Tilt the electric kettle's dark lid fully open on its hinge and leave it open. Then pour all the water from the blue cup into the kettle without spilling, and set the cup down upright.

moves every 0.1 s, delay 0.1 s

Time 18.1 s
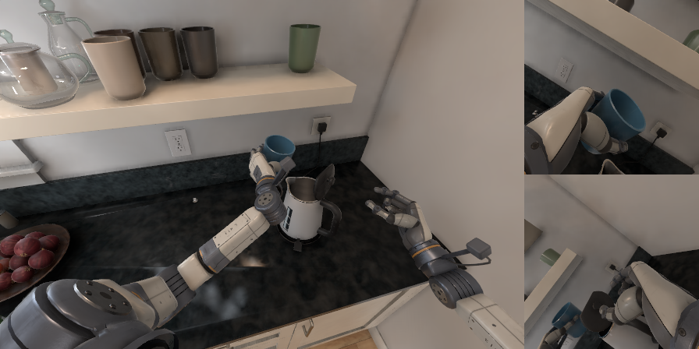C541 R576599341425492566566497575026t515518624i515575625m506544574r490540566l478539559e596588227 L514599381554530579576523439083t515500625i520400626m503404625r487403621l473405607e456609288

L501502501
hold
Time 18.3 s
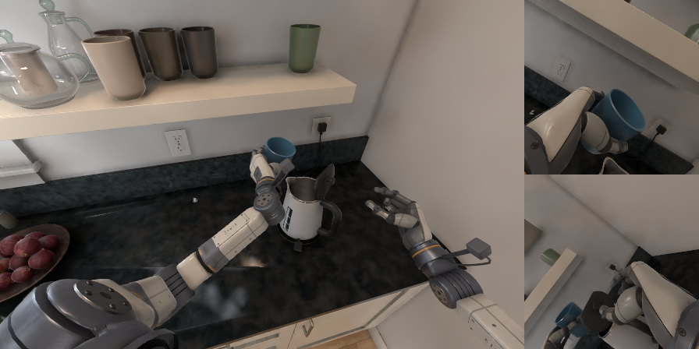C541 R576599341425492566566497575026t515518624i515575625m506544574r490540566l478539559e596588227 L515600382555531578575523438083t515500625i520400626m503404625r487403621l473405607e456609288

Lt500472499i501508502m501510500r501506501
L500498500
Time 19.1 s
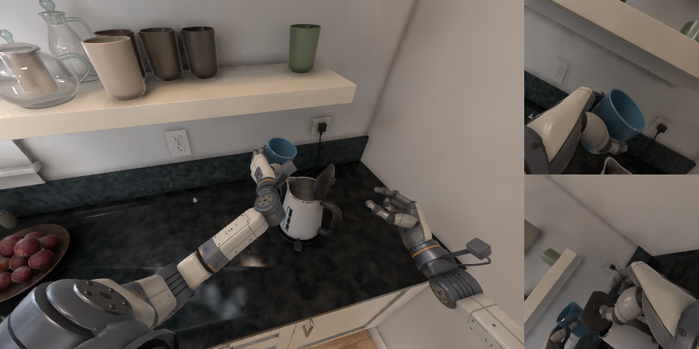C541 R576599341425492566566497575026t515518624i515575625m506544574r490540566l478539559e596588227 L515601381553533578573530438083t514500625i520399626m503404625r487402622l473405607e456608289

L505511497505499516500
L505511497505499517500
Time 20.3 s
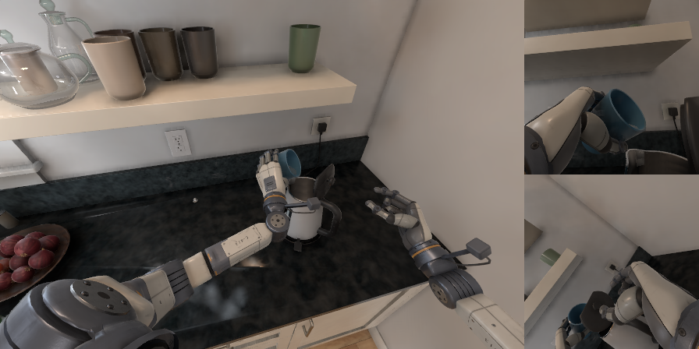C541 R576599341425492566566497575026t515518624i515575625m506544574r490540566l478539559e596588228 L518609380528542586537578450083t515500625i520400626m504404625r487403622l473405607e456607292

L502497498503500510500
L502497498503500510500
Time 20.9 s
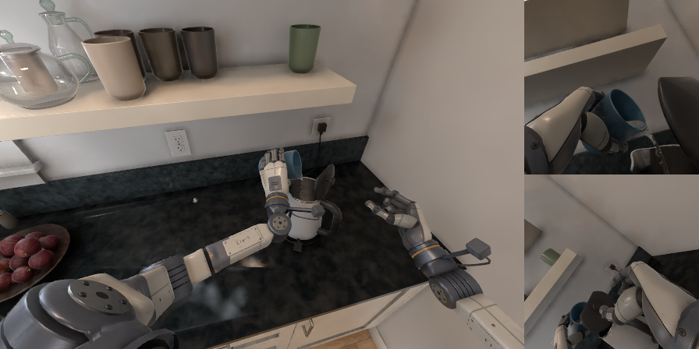C541 R576599341425492566566497575026t515518624i515575625m506544574r490540566l478539559e596588227 L519608379519541589519588456083t515500625i520400626m504404626r487403622l473405607e455606293

L503499498503500510500
L503499498503500510500
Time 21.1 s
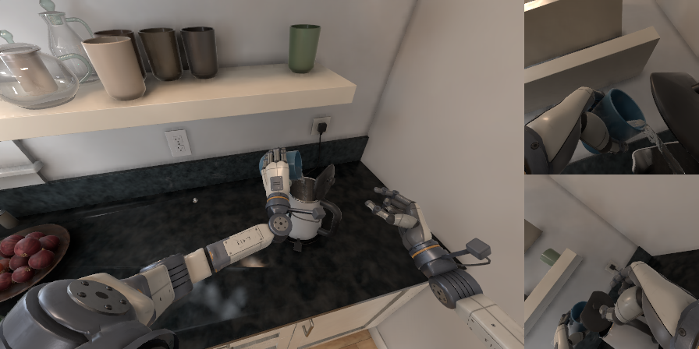C541 R576599341425492566566497575026t515518624i515575625m506544574r490540566l478539559e596588228 L520608379516540590512590458083t515500625i521400626m504404626r487403622l473405607e456606293

L503498498503500510500
L504499498503500510500
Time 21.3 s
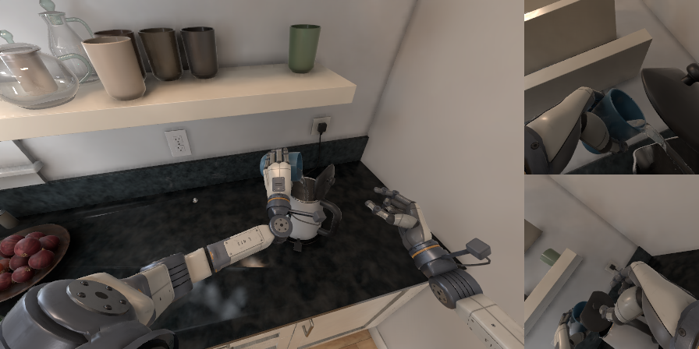C541 R576599341425492566566497575026t515518624i515575625m506544574r490540566l478539559e596588228 L521608379513539591505592460083t516500625i521400626m504404626r487403622l473405607e455605294

L504499498503500510500
L504499499503500510500
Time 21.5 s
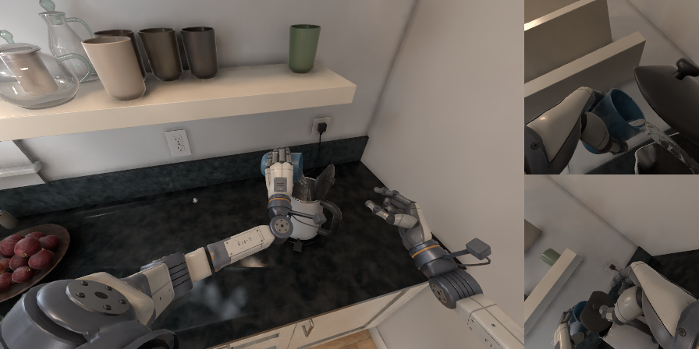C541 R576599341425492566566497575026t515518624i515575625m506544574r490540566l478539559e596588228 L521608379510538592498593462083t516500625i521400626m504404626r487403622l473405607e456605294

L504498499503500510500
L504498498503500510500
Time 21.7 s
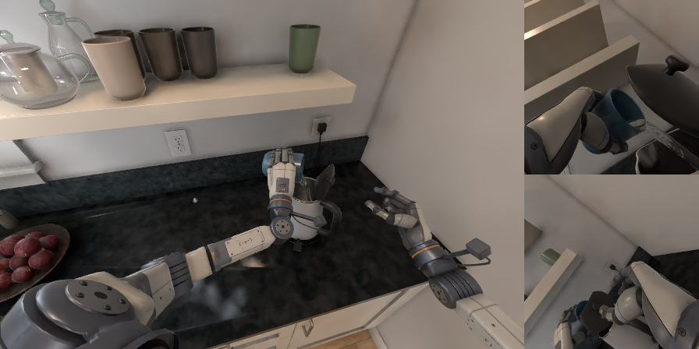C541 R576599341425492566566497575026t515518624i515575625m506544574r490540566l478539559e596588228 L522608379507536593491593465083t516500625i521400626m504404626r487403622l473405607e456605295

L505497498503500510500
L505496498504500511500
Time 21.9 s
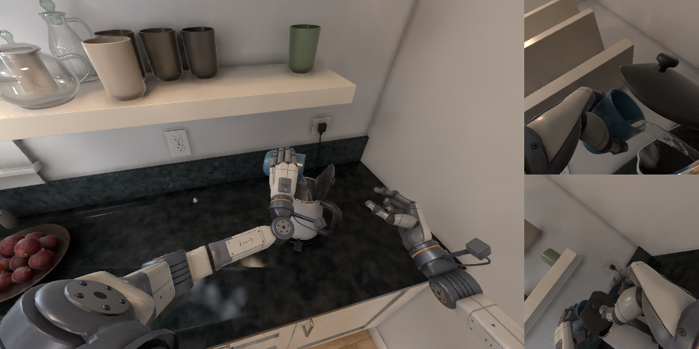C541 R576599341425492566566497575026t515518624i515575625m506544574r490540566l478539559e596588228 L523607378505534594484593467083t516500625i521400626m504404626r487403622l473405607e456605295

L506496497504500512500t498472499i500507502r500505501
L506496497504500512500
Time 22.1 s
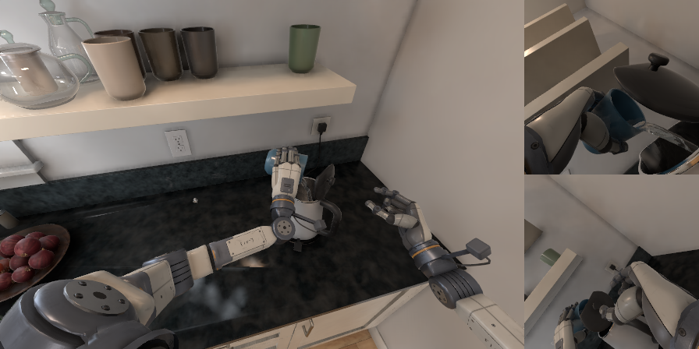C541 R576599341425492566566497575026t515518624i515575625m506544574r490540566l478539559e596588228 L524606378502532595476592470083t516500625i521400626m504404626r487403622l473405607e456604295

L505496498503500511500
L503497499502500508500m501509500r500503500
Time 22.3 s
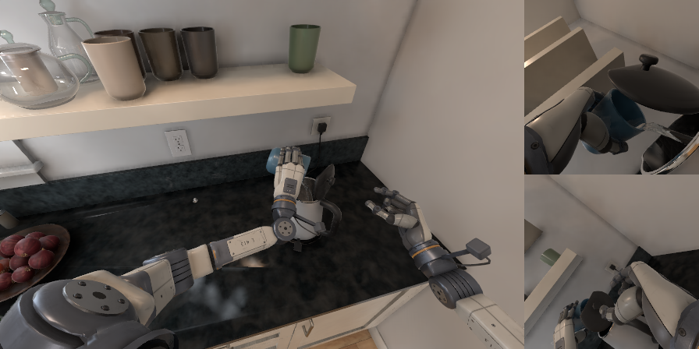C541 R576599341425492566566497575026t515518624i515575625m506544574r490540566l478539559e596588228 L525605378499529596468591472084t516501624i521398625m504405626r487404622l473405607e456604296

L501499499501500504500
L500500500501500502500
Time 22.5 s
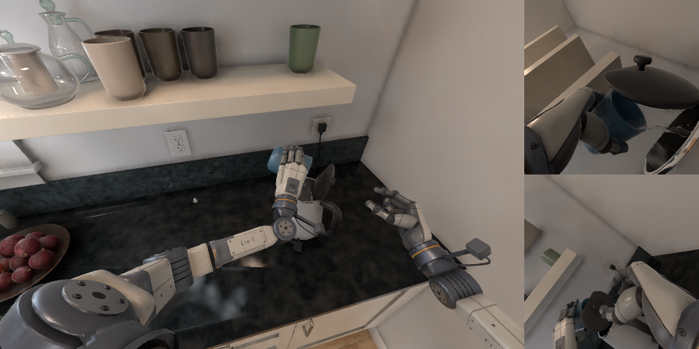C541 R576599341425492566566497575026t515518624i515575625m506544574r490540566l478539559e596588228 L526605377498528596463589474084t516501624i521398625m504405626r487403622l473405607e456604296

L500500500
hold
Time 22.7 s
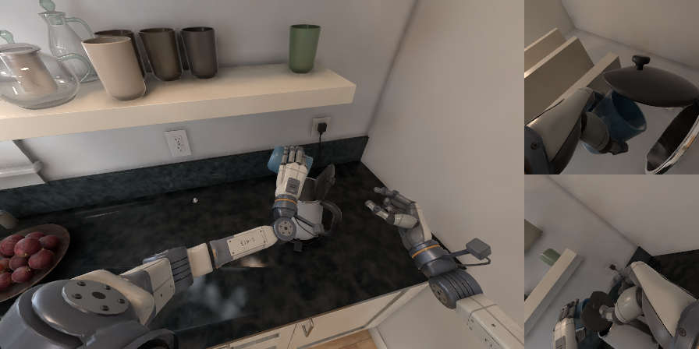C541 R576599341425492566566497575026t515518624i515575625m506544574r490540566l478539559e596588228 L526605378497527596462589474084t516501624i521398625m504405626r487403622l473405607e456604296

Lt498471499r501504501
hold
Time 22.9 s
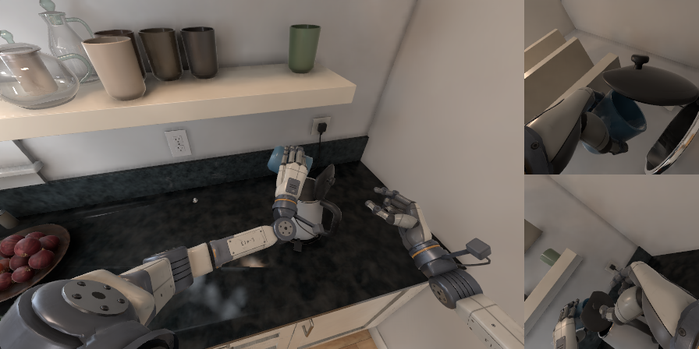C541 R576599341425492566566497575026t515518624i515575625m506544574r490540566l478539559e596588228 L526605378497527596462589474084t516501624i521398625m504405626r487403622l473405607e456604296

hold
hold
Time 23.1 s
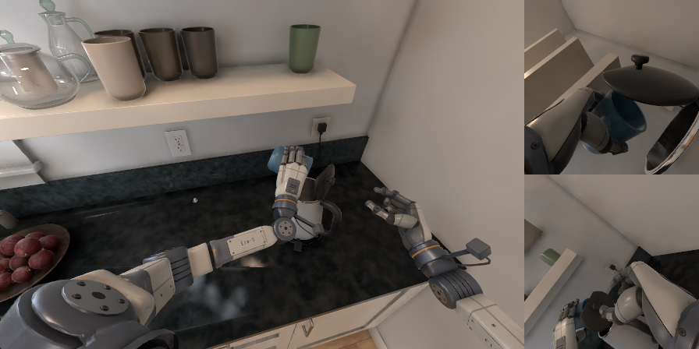C541 R576599341425492566566497575026t515518624i515575625m506544574r490540566l478539559e596588228 L526605378497527596462589474084t515501624i521398625m504405626r488403622l473405607e456604296

hold
hold
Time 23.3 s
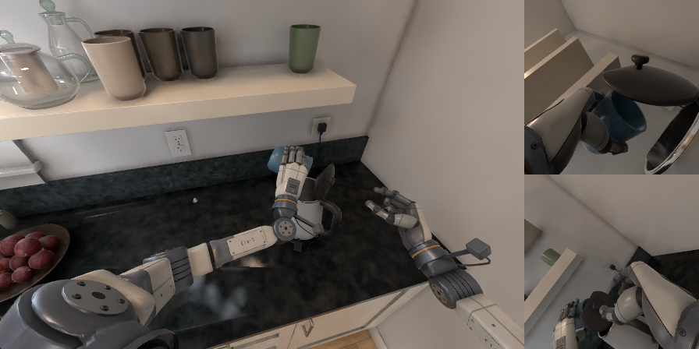C541 R576599341425492566566497575026t515518624i515575625m506544574r490540566l478539559e596588228 L526605378497527596462589474084t515501624i521398625m504405626r488403622l473405607e456604296

Li500509502r500503500
hold
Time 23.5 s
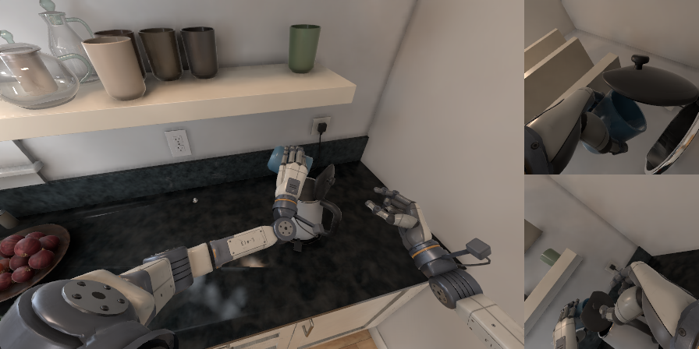C541 R576599341425492566566497575026t515518624i515575625m506544574r490540566l478539559e596588228 L526605378497527596462589474084t515501624i521398625m504405626r488403622l473405607e456604296

L499499500499500498500
L498500500499500496500
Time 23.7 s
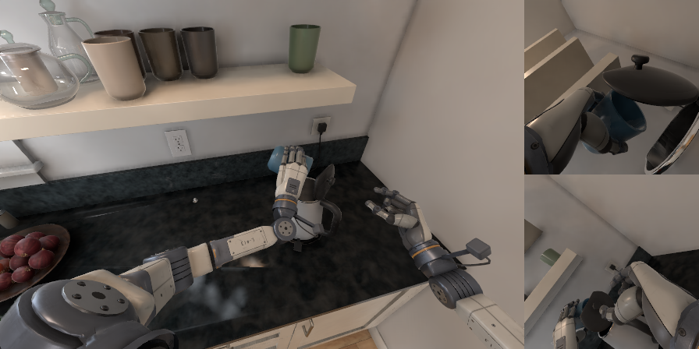C541 R576599341425492566566497575026t515518624i515575625m506544574r490540566l478539559e596588228 L526605378497527596463589474083t515500625i521400626m504404626r488403622l473405607e456604296

L497501500498500493500
L495502501497500490500
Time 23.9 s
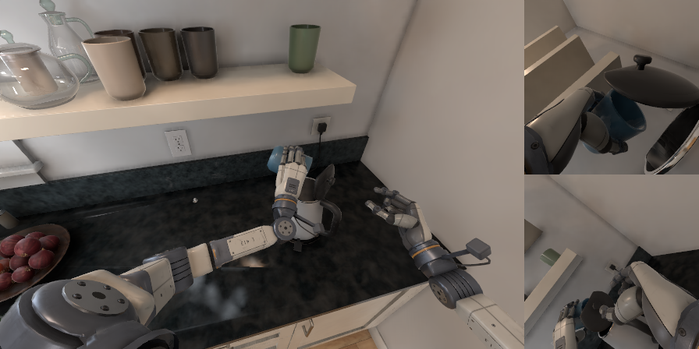C541 R576599341425492566566497575026t515518624i515575625m506544574r490540566l478539559e596588228 L525605378499528596466590473083t515500625i521400626m504404626r488403622l473405607e456604296

L494503502496500487500
L493503502495500485500e498501499
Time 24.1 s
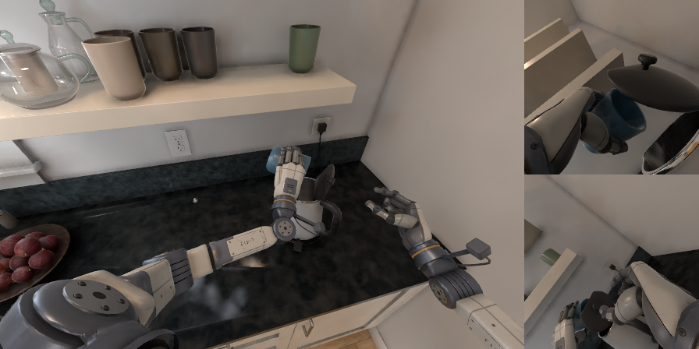C541 R576599341425492566566497575026t515518624i515575625m506544574r490540566l478539559e596588228 L524606378501531595475592470083t515500625i521400626m504404626r488403622l473405607e456605295

L492503501494501484500e496500499
L491502501494501483500e494501497
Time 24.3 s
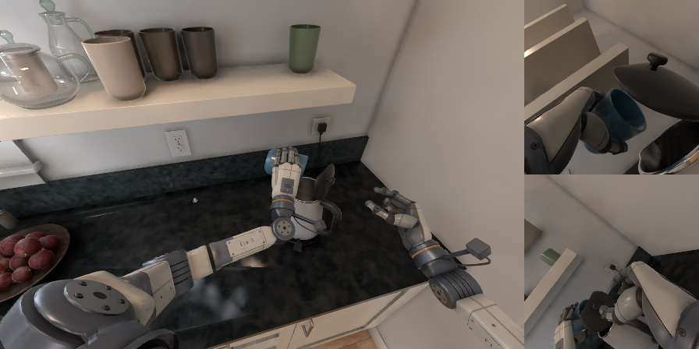C541 R576599341425492566566497575026t515518624i515575625m506544574r490540566l478539559e596588228 L523607378505535594486593466083t515500624i521400626m504404626r488403622l473405607e455604295

L490501500493502483500
L490500499493502483500
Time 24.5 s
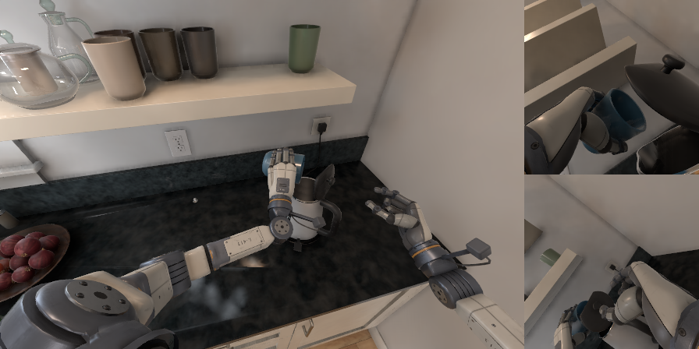C541 R576599341425492566566497575026t515518624i515575625m506544574r490540566l478539559e596588228 L521608378511539592498592461083t515500624i521400626m504404626r488403622l473405607e454605294

L490500500493502484500
L491501500493502484500
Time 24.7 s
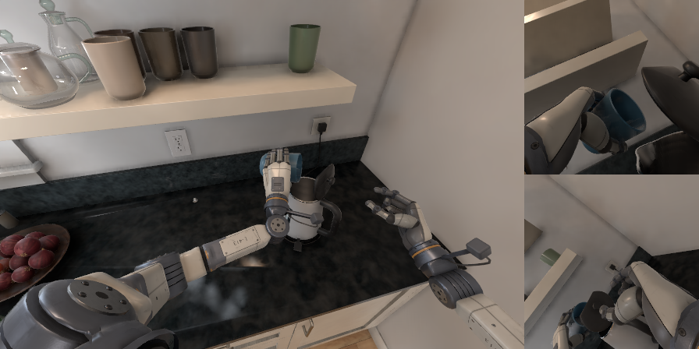C541 R576599341425492566566497575026t515518624i515575625m506544574r490540566l478539559e596588228 L519608378518542589509589456083t515500624i521400626m504404626r488403622l473405607e452605293

L491500499493502484500
L490501499493502484500t500471499i501506501m500510499r500505501
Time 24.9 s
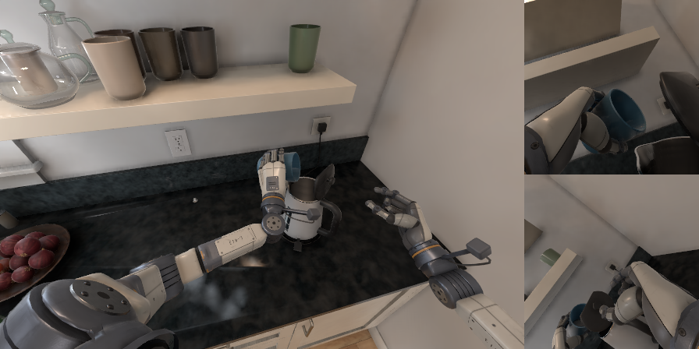C541 R576599341425492566566497575026t515518624i515575625m506544574r490540566l478539559e596588228 L517609378525544586519585451083t514500624i521400626m504404626r488403622l473405607e450606292

L490502500493503484500
L490504500493503484500
